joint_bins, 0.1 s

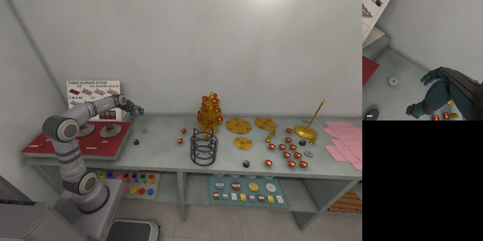R joints 14 4 -1 103 -10 37 16, 510 -120 1067, 0 0 -100, 91 -41 0, 60, tips 13 3 105, 18 76 106, 4 76 105. Torso joints 533. Base. Camera -296 -497 1678, 78 9 -61, 8 -100 -4

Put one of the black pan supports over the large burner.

128 128 128 128 128 128 128 190 128 128 128 128 128 128 128 128 128 128 128 105 128
